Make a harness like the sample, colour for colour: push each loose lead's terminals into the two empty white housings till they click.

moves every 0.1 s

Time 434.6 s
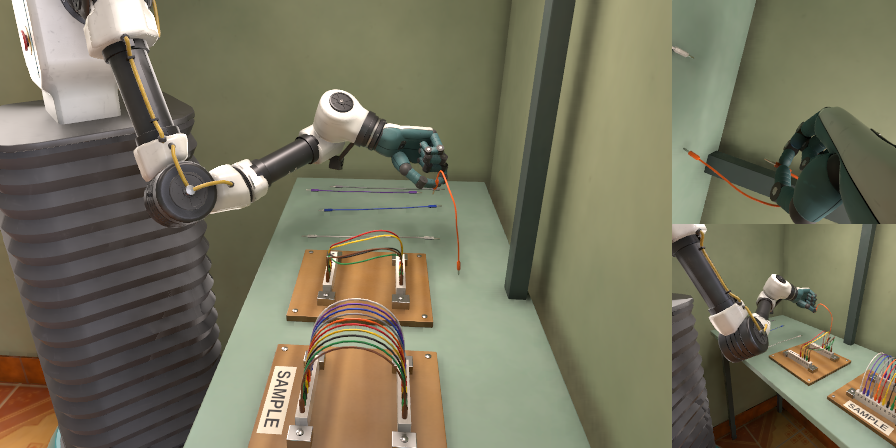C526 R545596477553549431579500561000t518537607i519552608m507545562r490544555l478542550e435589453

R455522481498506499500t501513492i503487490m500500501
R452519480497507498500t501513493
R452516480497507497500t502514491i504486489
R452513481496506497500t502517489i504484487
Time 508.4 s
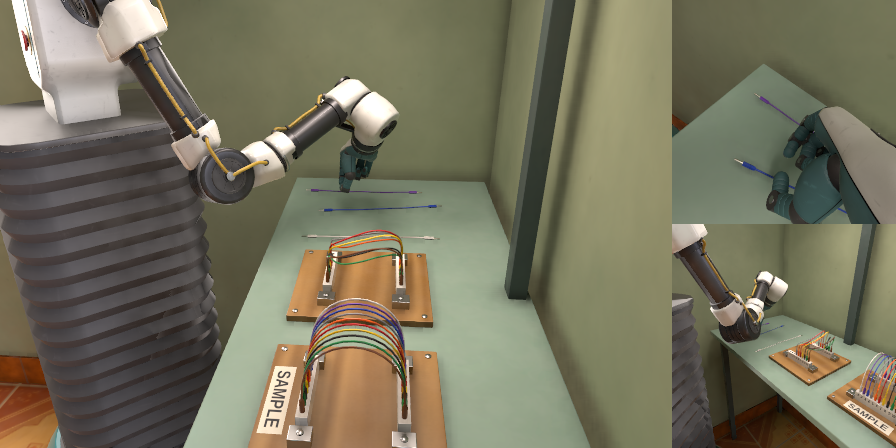C526 R502622536478598497493501600008t518530606i518564608m506543574r490541566l479539559e449590477

R497509502
hold
R499499500
hold
hold
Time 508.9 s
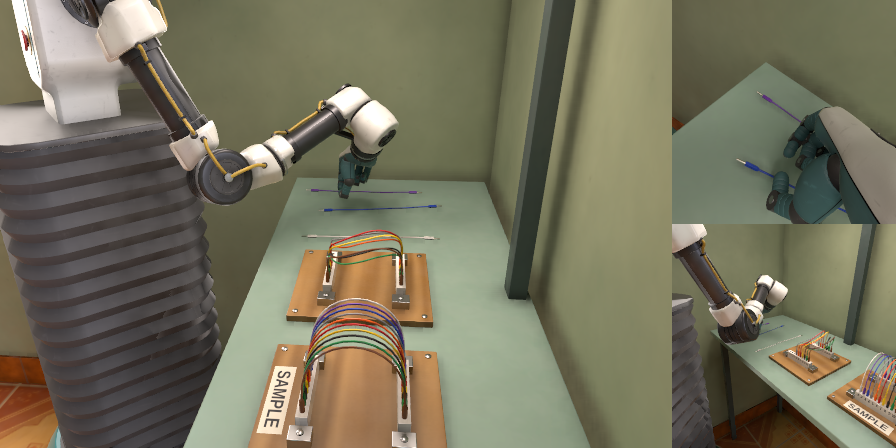C526 R502625537477597499493500600008t518530606i518564608m506543574r490541566l479539559e448590477

R493506501
R488513501
R483518501
R484518501500500499500
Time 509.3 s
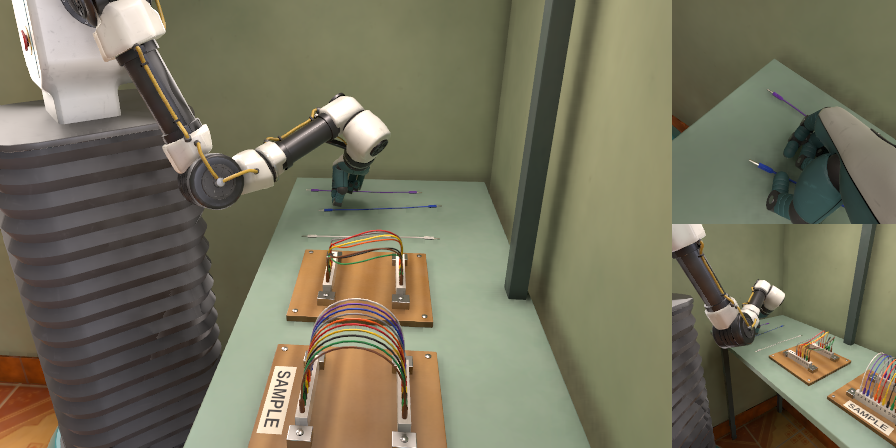C526 R498630537477597499493500600008t518530606i518564608m506543574r490541566l479539559e444592477

R487517500
R492513500
R497508500
R499505501
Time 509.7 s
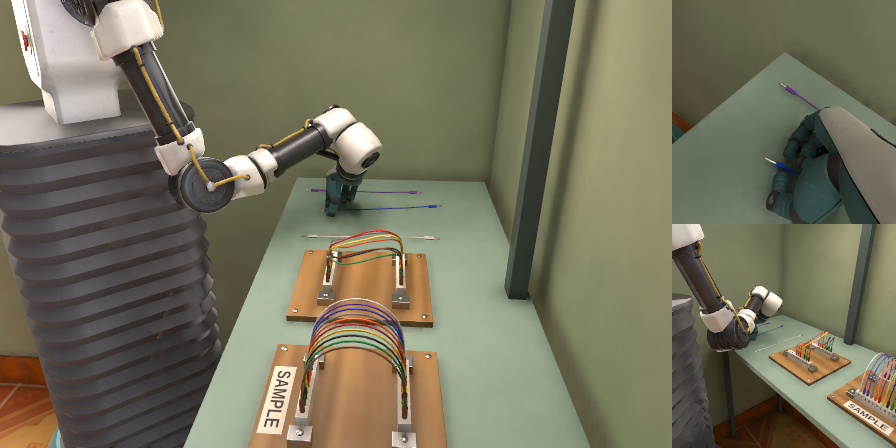C526 R495636537478597498493500600008t518530606i518563608m506543574r490541566l479539559e440594477

R499502501
Rt499500501
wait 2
Rt499505501i500496501
hold
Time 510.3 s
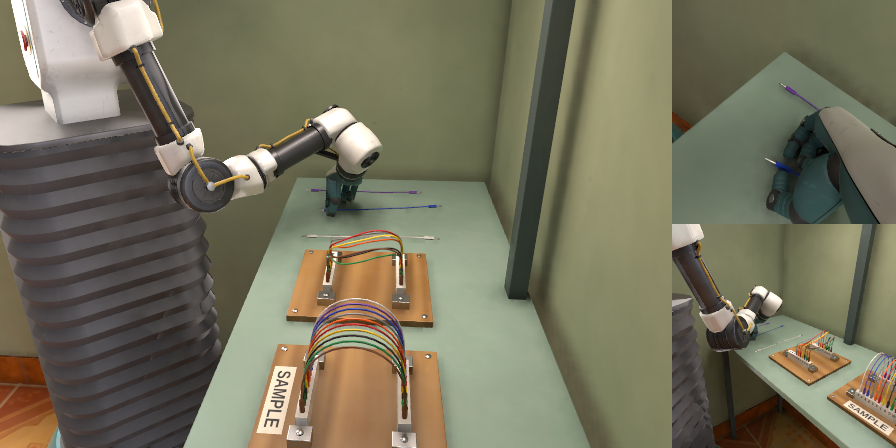C526 R495636537478598499493500600005t518532606i518562608m506543574r490541566l479539559e440594477

Ri501495500
Rt500502500i501495500
Ri501495500
Rt500497500i500495500
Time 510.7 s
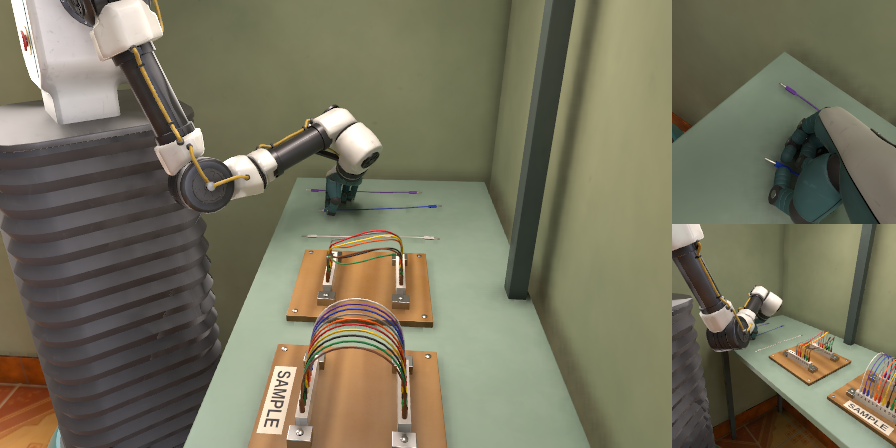C526 R495636537478598499493500600000t518535606i519557608m506544574r490541566l479539559e440594477

Ri500496501
R499502500i500496501
Rt501508497i501494496m500500499r500500499l500500499
Rt502518491i503486490m500500497r500500497l501500498
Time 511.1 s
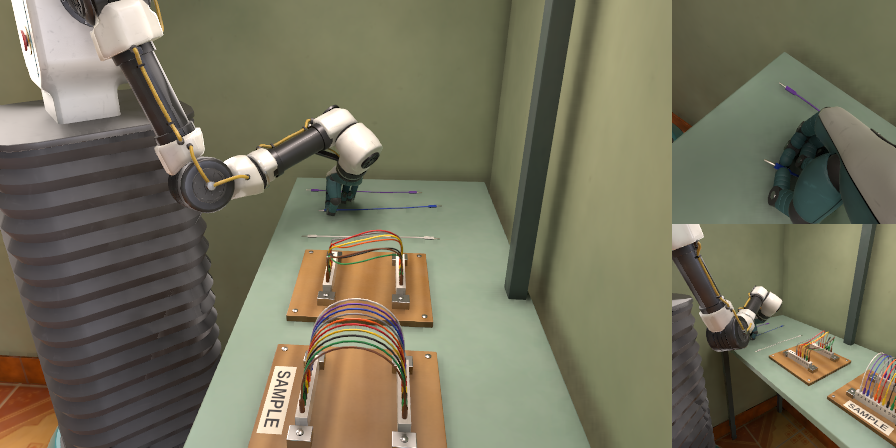C526 R495636537478598499493500600000t518534605i519551607m506543574r490541566l478539559e440594477

Rt503523487i504483486m500500497l501501497
Ri504482486m500500497r500500497
R498499501t503523486i505480485m500500497r500500497l501500497
R498496501m500500497r500500497l500500498
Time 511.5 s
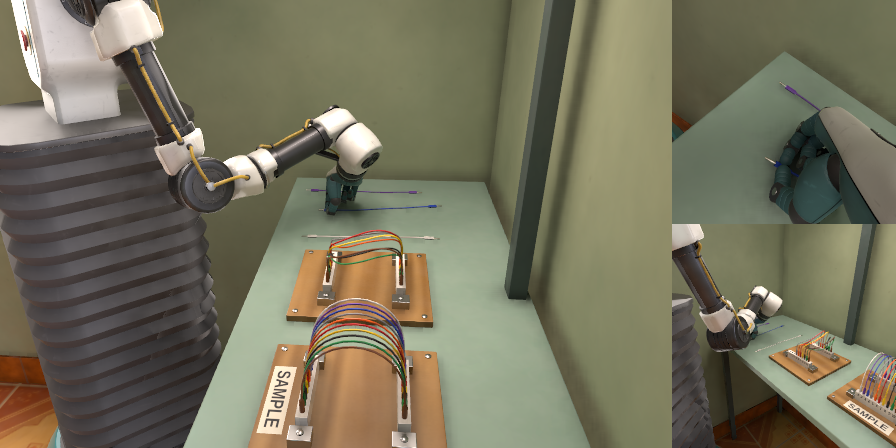C526 R495636537478598498493500600000t518537606i519552607m506544570r490540561l479539555e440594477

R499492501i505480484m500500497r500500497l500500498
R499488500t502521485i504481484m500500497r500500497l500500498
R499488500t502517489i504485488m500500497l500501498
Rt501512492i503488491m500500497r500501497l500501498
